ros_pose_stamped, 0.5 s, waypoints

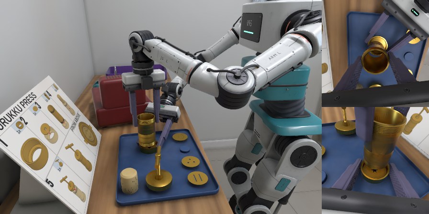R 533 202 24, 36 77 -53, 90 -43 0, 69. L 539 214 124, 1 1 -100, -94 -35 -1, 64. Base. Camera 477 911 461, 1 -92 -38, -100 0 -3
right_pose: {position: {x: 0.5334, y: 0.2021, z: 0.0241}, orientation: {x: -0.739, y: -0.465, z: -0.411, w: 0.262}}
right_gripper: {position: 0.0687}
left_pose: {position: {x: 0.5386, y: 0.2142, z: 0.1239}, orientation: {x: -0.823, y: 0.568, z: -0.001, w: 0.004}}
left_gripper: {position: 0.0637}
base: {forward: 0.0000, left: 0.0000, turn_left: 0.000}

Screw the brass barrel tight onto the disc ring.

right_pose: {position: {x: 0.5331, y: 0.2021, z: 0.0240}, orientation: {x: -0.738, y: -0.467, z: -0.410, w: 0.262}}
right_gripper: {position: 0.0588}
left_pose: {position: {x: 0.5336, y: 0.2031, z: 0.1206}, orientation: {x: -0.810, y: 0.586, z: 0.000, w: 0.000}}
left_gripper: {position: 0.0577}
base: {forward: -0.0005, left: 0.0001, turn_left: 0.000}
